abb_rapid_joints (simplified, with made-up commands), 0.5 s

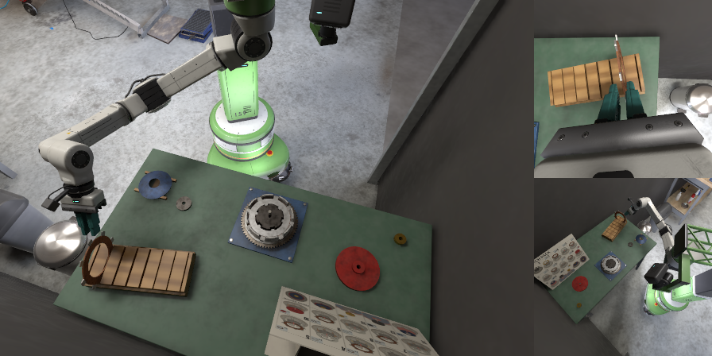R joints 92 64 -56 65 -117 74 -22, 730 -568 183, 53 -18 -83, -33 -94 -1, 16. Torso joints 455. Base. Camera 1136 -158 970, -49 13 -86, 24 97 1
MoveAbsJ [92.1,63.9,-55.8,64.5,-116.5,74.0,-21.9], v10, fine, tool0;
g_MoveTo 15.5;
Set_torso [454.8];
Set_base [0.0,0.0,0.0];

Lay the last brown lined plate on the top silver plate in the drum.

MoveAbsJ [90.5,62.9,-56.2,62.0,-117.4,71.1,-23.1], v20, fine, tool0;
